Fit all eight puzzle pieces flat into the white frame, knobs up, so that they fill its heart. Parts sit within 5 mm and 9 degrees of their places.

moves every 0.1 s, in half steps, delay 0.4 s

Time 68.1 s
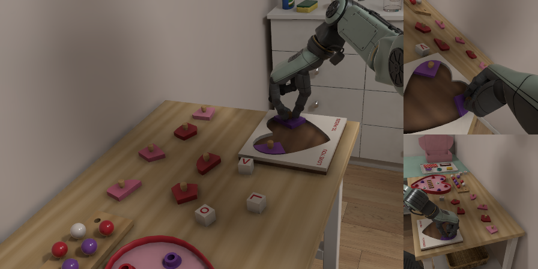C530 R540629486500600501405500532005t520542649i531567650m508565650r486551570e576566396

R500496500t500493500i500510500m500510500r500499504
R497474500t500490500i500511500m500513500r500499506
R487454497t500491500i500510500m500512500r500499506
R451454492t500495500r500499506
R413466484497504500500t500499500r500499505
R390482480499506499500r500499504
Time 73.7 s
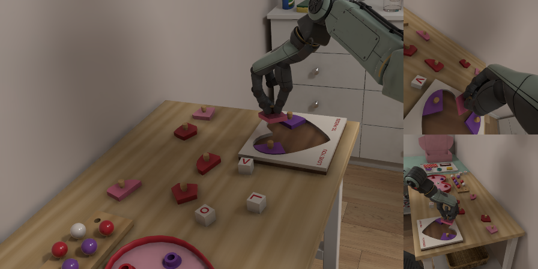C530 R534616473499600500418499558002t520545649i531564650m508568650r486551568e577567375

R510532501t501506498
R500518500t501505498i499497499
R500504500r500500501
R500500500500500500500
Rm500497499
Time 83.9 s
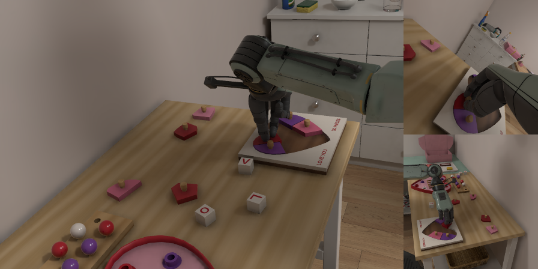C530 R523629465500600500540500592005t520542648i531568650m508564649r486551567e577567377

R500496500t500493500i500508500m500509500r500499503
R497474500t500490500i500510500m500515500r500499506
R488454495t500490500i500510500m500514500r500499506
R454454483500498500500t500494500r500499507
R418466472500496500500t500498500r500499506
R396482466499496499500r500499505
R387494461499496499500r500499503
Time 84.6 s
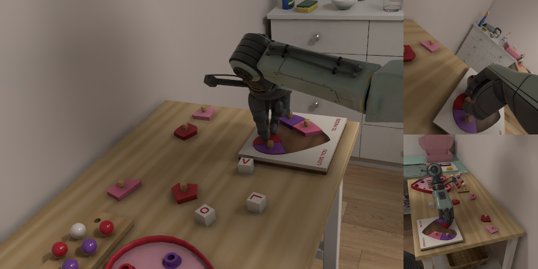C530 R522625465500600500540500592024t519534648i531577650m508577649r486550571e577567377

R386498460499496501500
R387500461499494501500
R387500461499494501500
R386498460499496501500
R386500460499496501500
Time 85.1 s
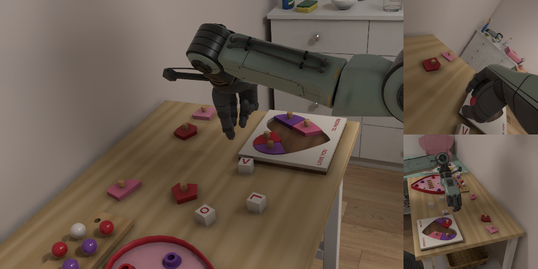C530 R497618456500600501537499593033t519530648i531582650m508582649r486549579e563566385

R387500461499494501500
R390500464499494501500
R396502464499496501500
R412510470499496501500
R431518476499496501500
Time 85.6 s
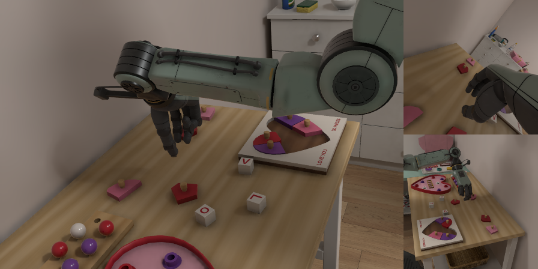C530 R465619445500600501533499594033t519530648i531582650m508582649r486548579e539559388

R457528486
R480530493
R494520498
hold
hold
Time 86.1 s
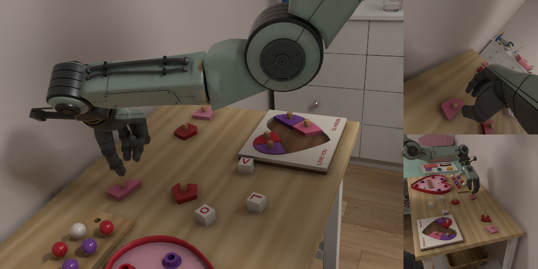C530 R441622437501600500529500596033t519530648i531582650m508582649r486548579e517547389

R499512501i500498500m500499500
R496522502t500504500i500495500m500496500
R499524501i500495500
R500522500i500495500m500496501
R500514500t500503501i500495500m500496501
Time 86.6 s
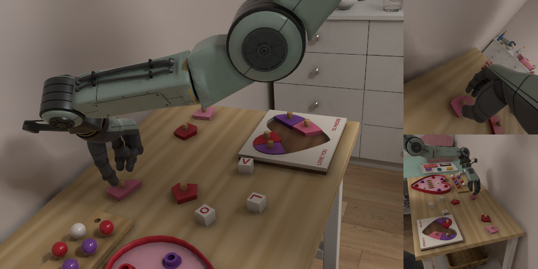C530 R439626436500600500529500596033t519530648i531582650m508582649r486548579e515546389

R500506500t500503500i500495500m500496500
Rt500504500i500494500m500494500
Rt500505500i500494500m500494500
Ri500494500m500495500
Rt500504500i500494500m500494500
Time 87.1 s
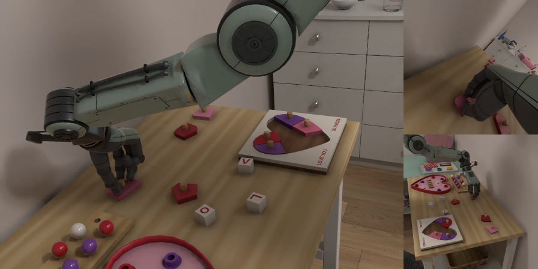C530 R439631436500600500529500596022t520534649i531574650m508577650r486548579e513544390

Rt500505500i500494500m500494500
Rt500505500m500494500
Rt500501499i499498499m500499499
Rt500505498i499497498m500498498r500500499
R500498500t501509497i498496498m499497498r500500496
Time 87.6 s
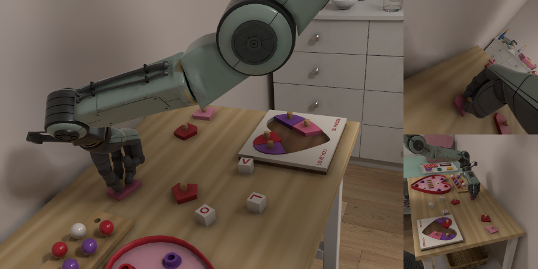C530 R439631436500600500529500596008t520540649i531566650m508568650r486548579e513544390

R501474501500498500500
R507452504500496500500i499496499r500500496
R522452511500492500500i499495498r500500497
R538462518500486500500r500500497
R545468521500484500500t500507498r500501497
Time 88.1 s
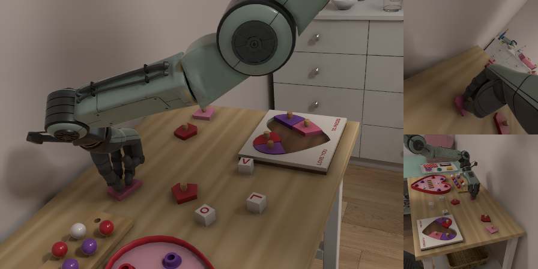C530 R439630436500600500529500596004t520542648i531564650m508566650r486548577e515545390

R547472523500482500500
R560480529501478499500i499496499r500501497
R574488537501472499500
R586492542500468500500r500501497
R601496549500462500500
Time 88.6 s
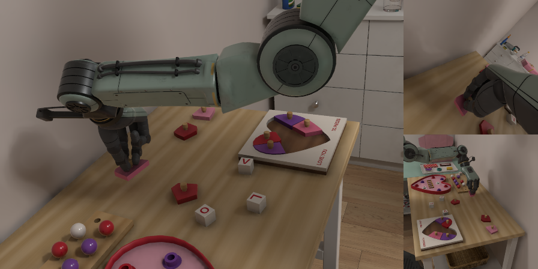C530 R447619440500600500518500598003t519542648i531563650m507565650r486549572e531556389

R611500553500458500500
R608502550501460501500r500502499
R601500549501462501500
R592500544501464499500
R585500540501468499500
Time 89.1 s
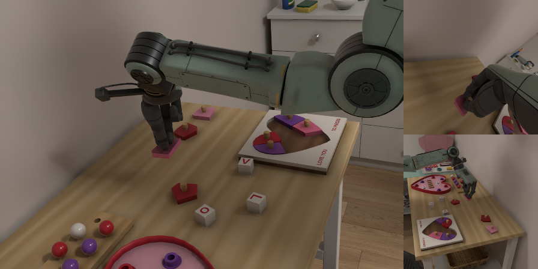C530 R471616452500600499486501599003t519542648i531563650m507565650r486550568e560565386

R582502541501470499500
R580500539501470499500
R579500538501470499500
R580502539501470499500
R582504538501470499500
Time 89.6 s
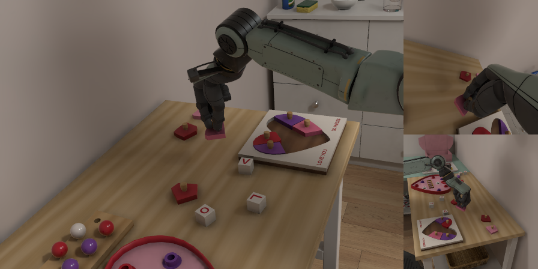C530 R497616465500600499453500588003t519542648i531563650m507565650r486552568e576567378

R580506539501468499500
R571514534500472500500
R560524529500478500500
R538532518500486497500
R513534506500494497500
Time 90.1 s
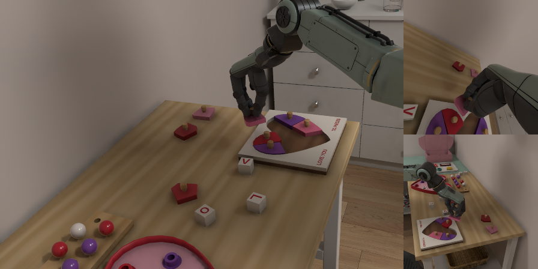C530 R520617475500600500430500571003t519542648i531563650m507565650r486552568e576567379

R500524500
hold
R500500500
hold
hold
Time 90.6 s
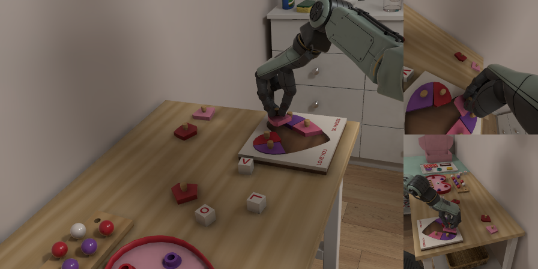C530 R531624481500600500420500560003t519542648i531563650m507565650r486552568e576567383

R499500499500498500500
R497500497
R497504497500498500500
R499508499
R500510500
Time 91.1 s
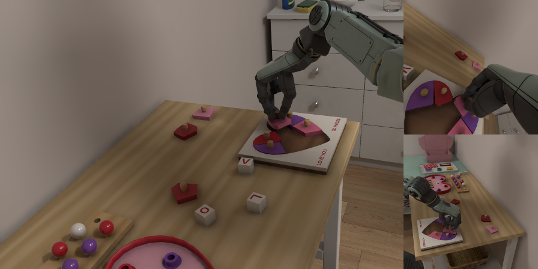C530 R531625481500600500420500559003t519542648i531563650m507565650r486552568e576567383

R500510500
R500510500
R497508500
R497506503500502500500
R499506501
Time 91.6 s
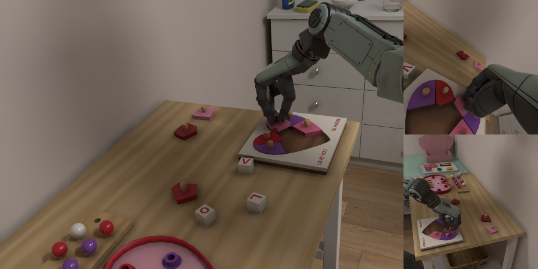C530 R530627481500600500419500559003t519542648i531563650m507565650r486552568e576567383

hold
hold
hold
R500500500t500504499i499497499m500498499
R500502500t500501500i500499500m500499500
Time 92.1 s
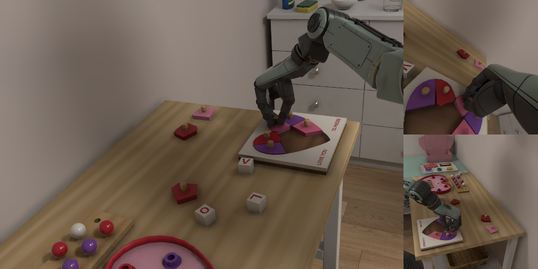C530 R530629481500600500420500559003t519542648i531563650m507565650r486552568e576567383

Rt500499500i500501500m500501500
hold
Rt500499500i500502500m500502500
Rt500499500m500502500
Rt500495500i500505500m500505500
R499496501t500491500i501513500m500510500r500498505
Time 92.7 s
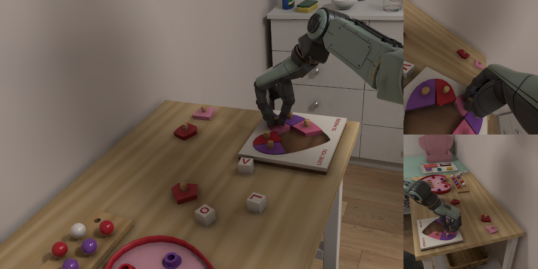C530 R530629481500600500420500559006t519540649i531564650m507566650r486552568e576567383

R495472503500502500500t501490500i500515500m500512500r500497508
R485448511500506500500t501492500i500513500m501510500r500497508
R454454534500520500500t500496500i499506500r500499506
R424470558500534500500t500499500r500499504
R406484569500542500500t500502500r500500503
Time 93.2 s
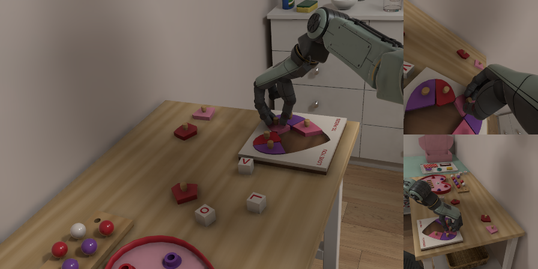C530 R529626481500600500420500560024t519533649i531576650m507576650r486550572e576567383

R404494572500544500500t500502500
R401498572501544501500r500500501
R401498572501544501500
R409504566503540500500
R421514558503536500500
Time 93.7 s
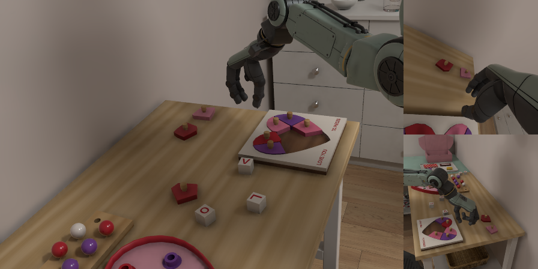C530 R509619496501600499442501582032t520530649i530582650m508582650r486549579e567565397

R442526542501526501500
R469534523501514501500
R489528509
R499514501503502500500
hold
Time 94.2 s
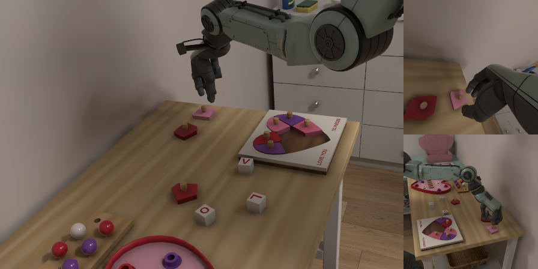C530 R486622513500600499474501597032t520531649i530582650m508582650r487549579e549555416

R501502499500500500500
hold
R501500501
hold
hold
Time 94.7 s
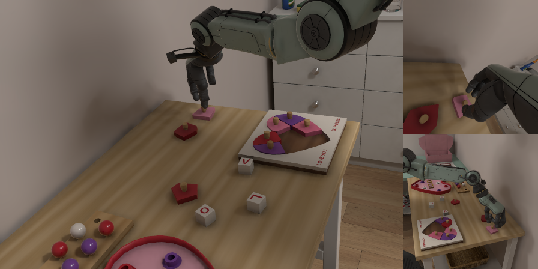C530 R485625514500600500477500597032t520531649i530582650m508582650r487549579e547554417

R501500501
hold
hold
Ri500499500m500499500
R501510499t500504500i500495500m500496500
R501520499t500505500i500494500m500495500
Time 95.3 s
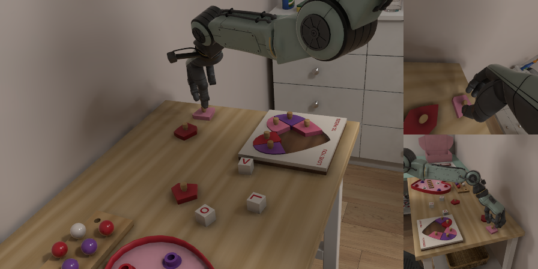C530 R485626514500600500477500597032t520531649i530582650m508582650r487549579e547554418

R501522499t500505500i500494500m500495500
R500518500t500504500i500494500m500495500
R500514500t500504500i500494500m500495500
R499508499t500504500i500494500m500495500
Rt500504500i500494500m500495500
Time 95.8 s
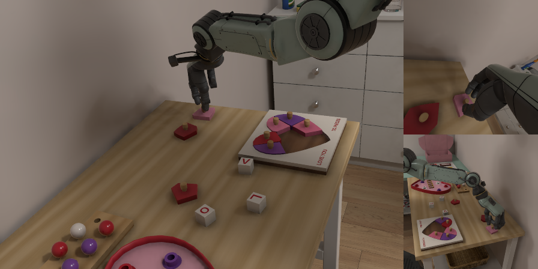C530 R485629514500600500477500597022t520535649i530576650m508577650r487549579e547554418

R500500500t500504500i500494500m500495500
Rt500505500i500493500m500494500
Rt500505500m500494500
Rt500499500i500499499m500494500
Rt500505498i499496498m500499498
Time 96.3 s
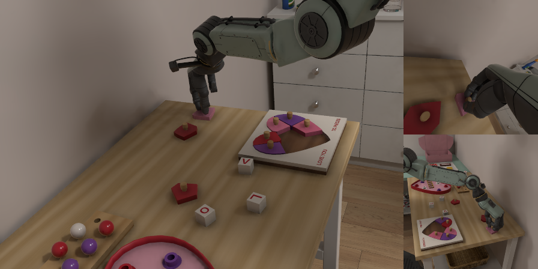C530 R485631514500600500477500597009t520540649i531567651m508569650r487549579e546553418

Rt501509497i499495498m499498498r500500497
Rt501509497i499496499m499500498
Rt501507498m500498499r500500496
Rr500500497
R499500499m500497499r500500497
